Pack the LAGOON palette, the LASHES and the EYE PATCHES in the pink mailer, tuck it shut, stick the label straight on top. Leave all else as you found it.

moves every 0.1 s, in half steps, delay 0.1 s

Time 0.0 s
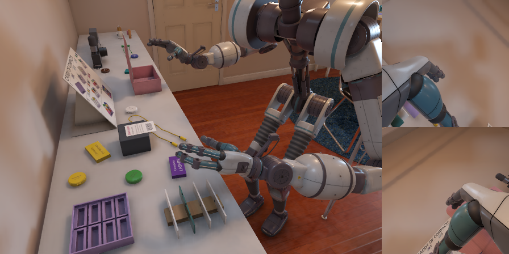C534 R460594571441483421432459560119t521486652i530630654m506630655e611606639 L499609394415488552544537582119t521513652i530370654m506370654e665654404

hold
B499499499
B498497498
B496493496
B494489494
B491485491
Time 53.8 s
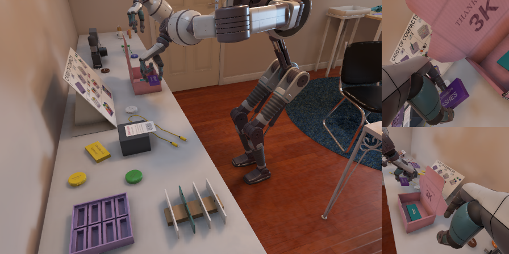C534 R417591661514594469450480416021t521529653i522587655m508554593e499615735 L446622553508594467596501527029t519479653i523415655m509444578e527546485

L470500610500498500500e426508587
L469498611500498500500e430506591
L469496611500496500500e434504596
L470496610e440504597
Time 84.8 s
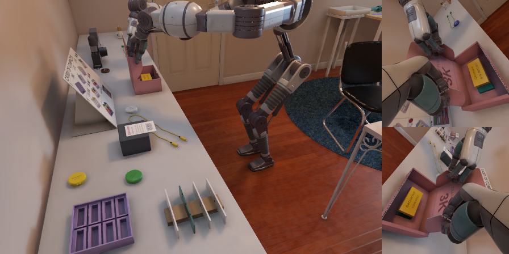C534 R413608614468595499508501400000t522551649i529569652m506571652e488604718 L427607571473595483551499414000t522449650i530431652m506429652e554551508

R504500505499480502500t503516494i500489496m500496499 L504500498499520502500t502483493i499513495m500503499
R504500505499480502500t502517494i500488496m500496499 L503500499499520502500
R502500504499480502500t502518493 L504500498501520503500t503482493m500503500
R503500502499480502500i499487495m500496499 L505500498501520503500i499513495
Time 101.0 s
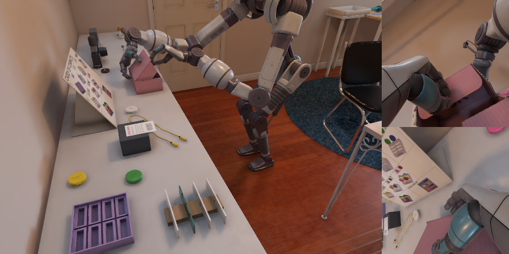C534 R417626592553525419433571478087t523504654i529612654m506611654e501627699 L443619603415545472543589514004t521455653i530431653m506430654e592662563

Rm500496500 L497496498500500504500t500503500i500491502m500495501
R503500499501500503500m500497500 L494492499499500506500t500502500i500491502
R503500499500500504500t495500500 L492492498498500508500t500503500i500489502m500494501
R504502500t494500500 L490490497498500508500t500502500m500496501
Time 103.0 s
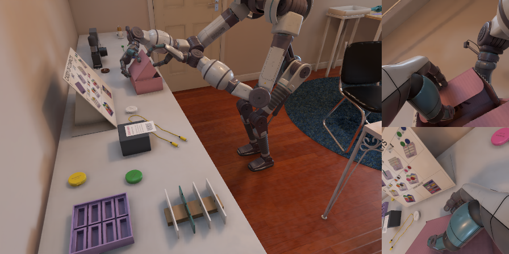C534 R418626593550531419422557473076t538512653i529606655m506612655e504631703 L443617603412539472537592512053t521476653i530402654m506403654e592663563

R516526493502498522500t484507500i500496500m499493499 L483516493503500495500t500506500i500485500m501491501
R516528493502498522500i500497499m500489499 L485516494
R517530494501496526500t480500501i500500499m500489500 L488512493501500494500
R518532492500496528500t486496501i500502500 L494508494i501488500m500495501
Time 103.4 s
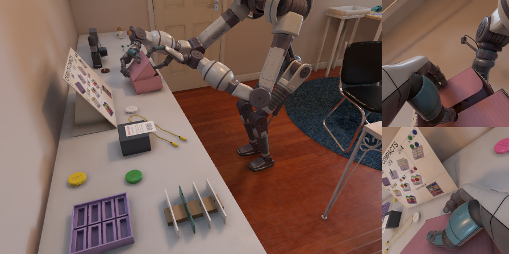C534 R418626593547536419416546472067t544520652i529599654m506614655e506634705 L443620603413540472538592513061t522481653i529400654m506399654e593663564

R520532493501498526500t484494501i500504500m499490499 L504502498501500494500i501488500m500495502
R520532493502500524500t482490501i500506500m499493499 L512498502502500492500m500495502
R520530493500500525500t482488502i500506500m499496499 L519494504502498492500m500495502
R519530495500500525500t481488502i500505500 L520492505502498492500t500498500i500495501m500498501e503498495
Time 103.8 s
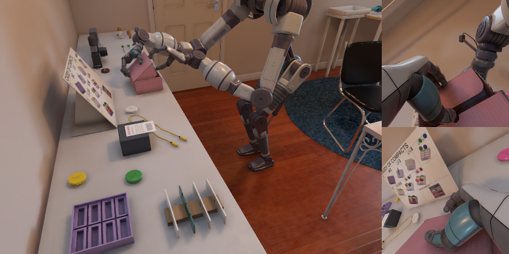C534 R420628593543541419411534470072t543515652i529605654m506610654e511638707 L447620604414542472540591513064t521483653i530394654m506402654e596664564

R510516499498500524500t487493500m500499500 L527490509502500492500t500497500i500510500m500505499
R508506502498500520500t485496499 L535480511502500492500t500496500i500512500
R508508502496500519500t483498498 L537478512502500492500t500496500i500510500m500506500
R505508503496500516500t486499499 L535476508502500492500i500505500m500505500
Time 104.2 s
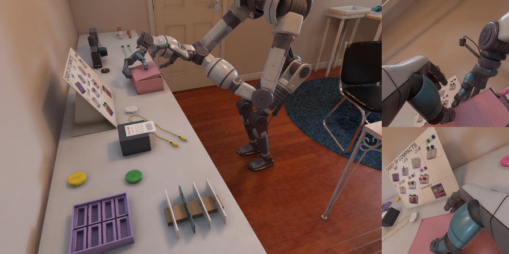C534 R422632593537545419407520469082t523506653i529608654m506608654e515642709 L453617606416547473545588515057t522479653i530401655m506402654e597664563

R499512502497500510500t490500499 L534476492t500497500i500505500m499505500
R496516500 L538474473t500497500i500505500m499505500e518494469
R496520500501500503500t490501499 L539472464t500497500i500505500m500505500e522490457
R497520498t490503499 L534472464t500496500i500505500
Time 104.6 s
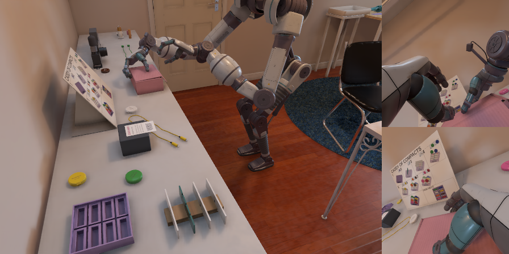C534 R422632593534545418406514469084t522504653i529608654m506608654e516643709 L460612604418550473548587515048t522476653i530407655m506408655e599663561

R497518498t489504499 L520482477t500498500i500502500
Rt488506499 Lt500491498i500506499m500504499
R498516499t487507500 Lt500499500i500501500m500501500
Rt487508500 Li500499500
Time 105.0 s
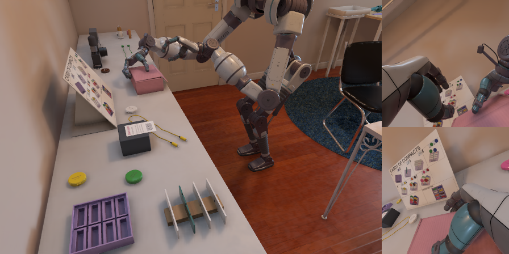C534 R422633593534545418406515469085t523502653i529608654m506608654e516643709 L465608599418550473548587515036t522470652i530414654m506413654e602662556

Rt487509499 L498502499m500498500
Rt486510499 Lm500499500
Rt486511499 L497504498
L495504497
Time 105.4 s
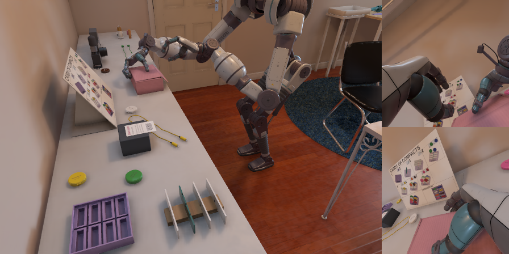C534 R422633593535545418406515469085t523503653i529608654m506608654e516643709 L465608599418550473547587515040t522472653i530412654m506412654e602662556

Rt485512499
Rt485513499
hold
Rt485514498
R497514498501500503500t485514498 L501510503499500502500t500496500i500503500m500503500
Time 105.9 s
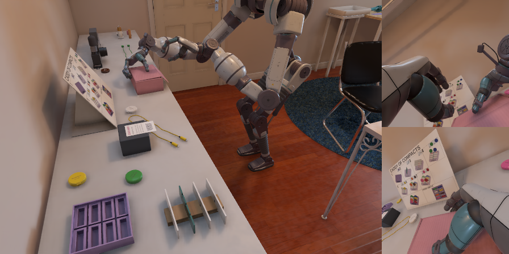C534 R422633593535545418406516469084t523504653i529608654m506608654e516643709 L465609599418550473547587515040t522472653i530412654m506412654e602662555

R498508499501498498500t484515498 L505524512500500504500t500495500i500504500m500505500
R499502502503496495500t485515498 L507536520499498506500t500495500i500504500m500505500
R500498504504494493500 L508540523498496508500t500496500i500504500m500505500e532516525
R498496503503494490500t489511499m500500501 L510538524497498510500t500496500i500504500m500505500e531514522
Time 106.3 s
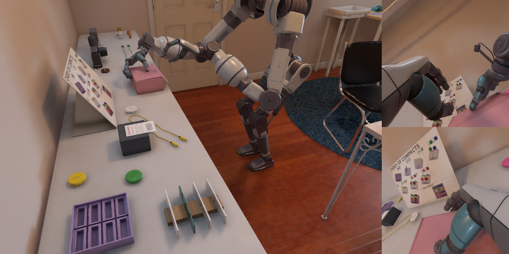C534 R423632593539545419408521467078t518511653i529608654m506610654e514641709 L466613602416547472544588515030t522467653i530416654m506417654e607665560

R495496502504498484500t491506499m500499500 L511540522498498508500t500496500i500504500m500505500e531514522
R493494501505500480500t495502500m500498500 L511538522498498508500t500496500i500504500m500505500
R491492500506500478500t497499500m500497499 L511536522496498507500t499496500i500504500m500505500
R492492498505502475500t500497500i500501500 L511538522496498507500t499496500i500505500m500505500
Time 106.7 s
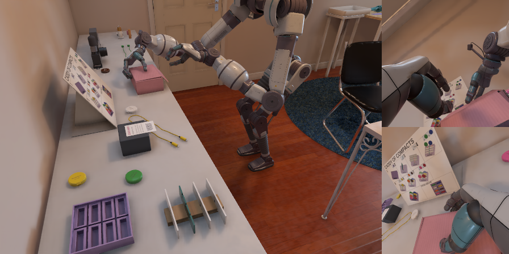C534 R422631593545542421412533467072t509517652i529608654m506611655e509637707 L468621607414541470539591514020t522462653i530421654m506423655e614668564

R492490498505502475500t501493500i500503500m500500499 L508540518497498510500t500496500i500505500m500505500
R491490500506502473500t503492500m500501500 L505542516497498510500t500496500i500505500m500505500e518504508
R489490499505502471500t510491501m500502500 L501542514497500510500t500495500i500505500m500505500
R490492497504504468500t510494501m500502501 L498542512496500511500t500495500i500505500m500505500
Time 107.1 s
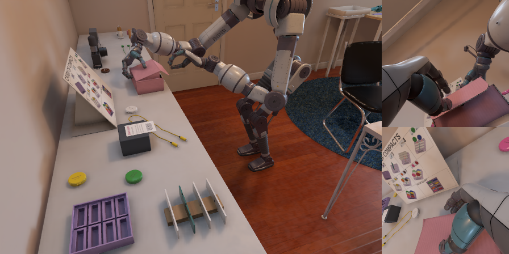C534 R420628593552535422419551470081t512509652i530611654m506610654e505632704 L469629610412535467533594512008t521457653i530427655m506430655e618669567

R488494498505506466500 L496546511496500511500t500495500i500505500m500505500
R488494498504504472500t503499500 L497534510497500510500t500495500i500505500
R492496498503502486500 L499518506t500495500i500505500
R498500499 Lt500496499i500503499m500502499
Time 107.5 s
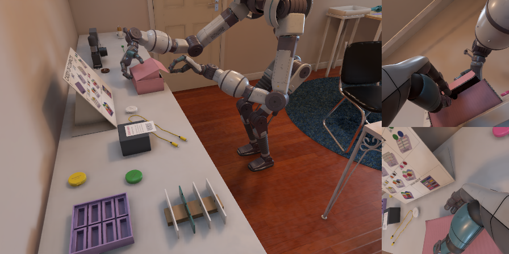C534 R418627592556526421432568474086t521505653i530611654m506612655e501627700 L469636613410527466525596510000t522451653i530433655m506435655e618669567

Lt501488496i499509497m500504498
R501500503500500500500 Lt502481493i499513495m500506497
R500500500 Lt502485495i499511496m500504498
L499498497t501494498i500505498m500501500
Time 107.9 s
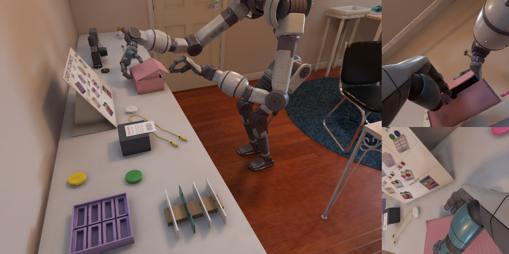C534 R418627592556526421432569474086t521505653i530611654m506612655e501627700 L469636613410527466525596510000t521447653i530435655m506438653e618669567

R500500500 L496490495t500500499i501501500m500499501
R502500501500502500500 L491482492498502503500t500500499
L489476491
L487478490500502504500i500502499
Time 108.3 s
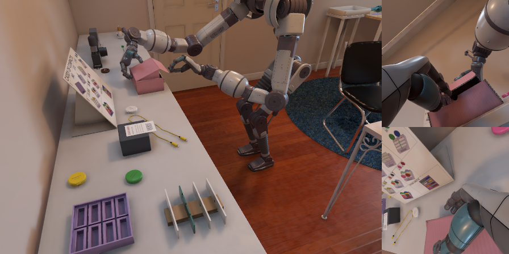C534 R418626592555526421432569475086t521505653i530611654m506612655e501627700 L467634612409526467524597509000t521450652i531435655m506437654e617668566

L486486492
R497502501499502497500 L483498493499500502500
R497500501500502496500 L481502494
R498500499500500496500 L481502494
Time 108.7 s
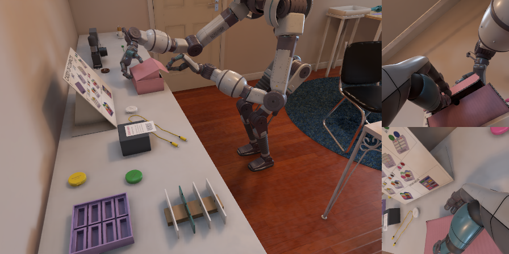C534 R418627592555525420432569476086t521505653i530611654m506612655e501627700 L464631610409524467523597508000t521450652i531435655m506437654e614668566

L483500493t501497500
R500500500501500498500 L485500494
R500500500501502498500 L485500494i499502499e485496494
R497500501 L485500494
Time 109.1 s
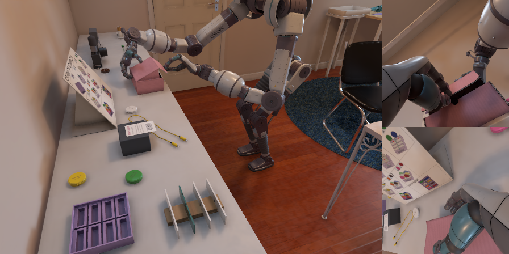C534 R418626592555525420434571476086t521505653i530611654m506612655e501627700 L461631609409524467523597508000t521449653i531435655m506438654e611667565

R498500499499500497500 L483498493501500498500
R498498499499500497500 L481496494502500497500
R500500500 L481498494501500494500
R500500500501500498500m500499499 L481496494501500494500
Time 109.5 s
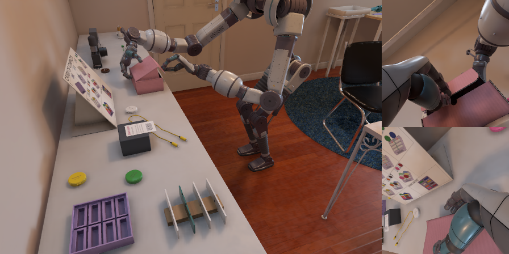C534 R417626592555524420435572476087t521505653i530611654m506613655e501627699 L457631607409526467524597509000t521449653i530434655m506438654e609667565

L479484493501500494500
R500500500 L477472492502500492500
Rm500498500 L477464492503500490500
L476464493503500490500
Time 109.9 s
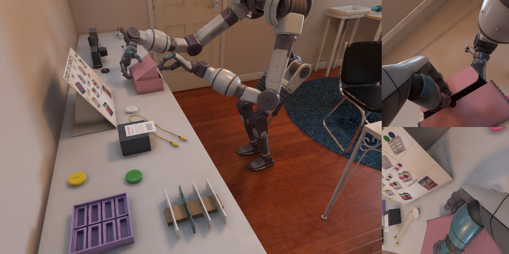C534 R417626592555524420435572476087t521505653i530611654m506613654e500626699 L453627606411531468529595510000t521449653i530435654m506438654e604667567

Rm499497500 L479472493504500489500e468492500
L480480491504500489500
L480484491505500487500t501495498i500503499m500501499
Rm500497501 L481488494505500487500i500504499
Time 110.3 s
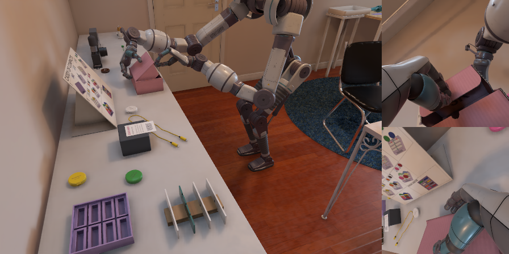C534 R417626592555524420435572476087t521505653i530611654m506613654e500626699 L449622604413539469537592513000t521449653i530435654m506437654e598665567

L484488496503500490500t501497499i500502499m500498500
R502502501501500503500 L490490497t501502500i500497500m500494501
Rm499496500 L492490498501500498500t501506501i500494501m500492501
R503500499501500503500 L492490498501500498500i500493501
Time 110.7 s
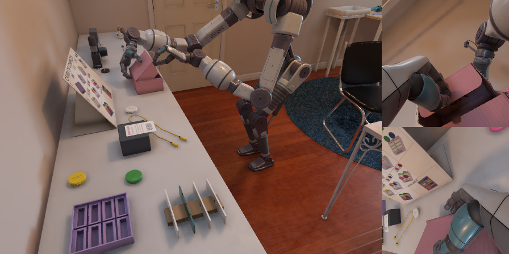C534 R417626592555525420434571476086t521505653i530611654m506612655e501627700 L446620603416545470542590515000t521450653i530434654m506434654e595664567

R503500499 L495492497i500493501
Li500493501
Rt499499500 Li500493501m500499500
hold
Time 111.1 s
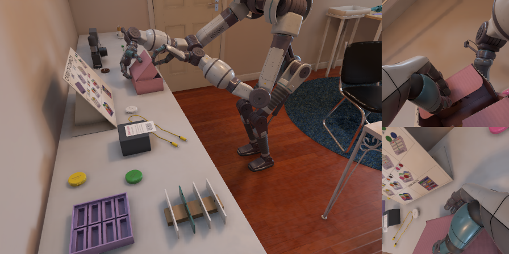C534 R418626592555525420433570476086t522505653i530611654m506612655e501627700 L445619603416545470543589515004t522455654i530431654m506430654e594664567

Lt500501500i500493502m500498500
R502500501500500500500m500497499 L498498499498500508500t500503500i500492502m500497500
R503500499499498502500 L496498500495500518500t500502500m500498500
R504502500t498499500 L496498500493500521500t500504500i500490501m500496500
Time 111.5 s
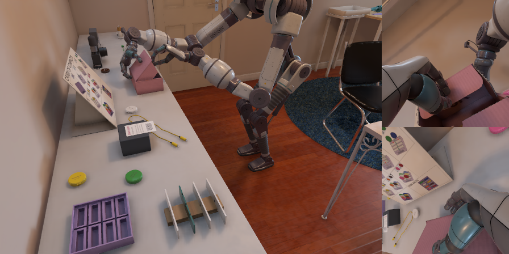C534 R417626592555525420433570476086t523504653i530611654m506611654e501627700 L445618603414542470540591514009t522457654i530427654m506427654e595664567

R504502500501500503500 L496496500492500523500i500491501e507502499
Rt496499500 L496496500492500523500i500492501
R503502499501500503500 L496498500493500521500t500502500i500494501
R503502499m499498500 L496500500495500513500t500504500i500494501m500497500
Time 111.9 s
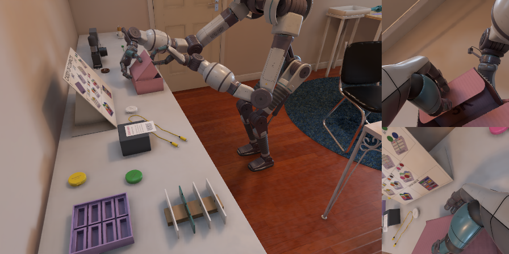C534 R418626592555526420432570476087t523504654i530611654m506611654e501627700 L445617603409526468525596509018t521460654i530419655m506424654e596665567

R504502500500498504500t495500499 L497498501498500508500t500502499i500497500m500498500
R504502500499498506500 Lt500505499i500495500m500496500
R504502500499498506500t494500499 L500498500498500503500t500503499i500498500m500498500
R504504500500500504500 L500498500498500503500t500506500i500495500m500495500
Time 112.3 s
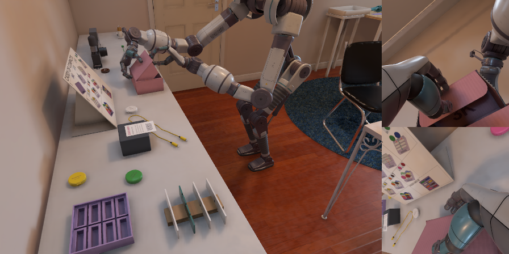C534 R418626592555527421431567475087t523504653i530611654m505611654e502628700 L445616603408521467520598507026t521465653i530416655m506420654e596665566

R504504500500500504500 L498498499498500503500t501505500
R503504502500498504500m500499501 L498498499500500504500t501507500i500493500m500494500
R503504502500498504500 L500498500500500504500t501506500i500499500m500494500
Rt495500500m501499500 Li500502500m500494501
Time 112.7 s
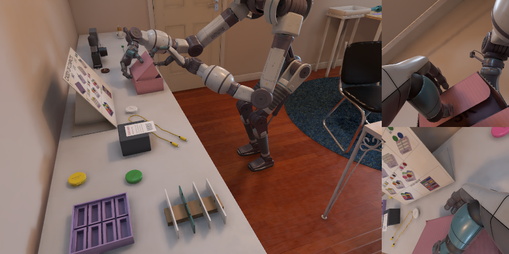C534 R418627592554528421429565474087t521504653i530611654m505611655e502629701 L445615603407518467517598507040t521473653i530410655m506415654e596664566

Lt501501500m500498500
Rt496501500 L497500501t501499500
Rt497501500 Lt501497501m500501500
L497500501499500502500t501496501
